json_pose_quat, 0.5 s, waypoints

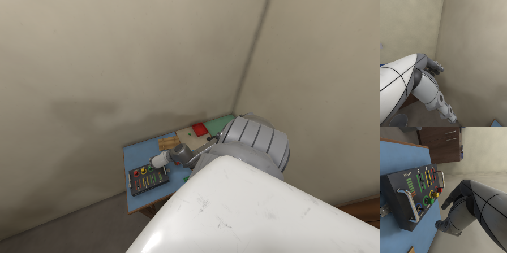R 464 -266 121, 66 -24 -71, 35 94 1, 19, tips 15 26 134, 16 75 136, 7 47 79, -11 44 69. L 281 418 756, 50 -55 -67, -80 -59 -11, 104, tips 9 10 133, 25 -112 135, 7 -113 135, -11 -113 131. Base. Head -58 47. Camera 95 -66 822, 36 -57 -74, -84 -54 0
{"right": {"position": [0.464, -0.266, 0.121], "rotation": [0.375, 0.168, 0.910, -0.063], "gripper": 0.019, "thumb": [0.015, 0.026, 0.134], "index": [0.016, 0.075, 0.136], "middle": [0.007, 0.047, 0.079], "ring": [-0.011, 0.044, 0.069]}, "left": {"position": [0.281, 0.418, 0.756], "rotation": [0.137, 0.807, -0.429, 0.383], "gripper": 0.104, "thumb": [0.009, 0.010, 0.133], "index": [0.025, -0.112, 0.135], "middle": [0.007, -0.113, 0.135], "ring": [-0.011, -0.113, 0.131]}, "base": [0.000, 0.000, 0.000], "head": [-1.004, 0.828]}

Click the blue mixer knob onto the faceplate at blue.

{"right": {"position": [0.368, -0.430, 0.122], "rotation": [0.313, 0.337, 0.881, -0.110], "thumb": [0.014, 0.026, 0.134], "index": [0.016, 0.076, 0.135], "middle": [0.007, 0.047, 0.080], "ring": [-0.011, 0.044, 0.071]}, "left": {"position": [0.280, 0.417, 0.757]}}
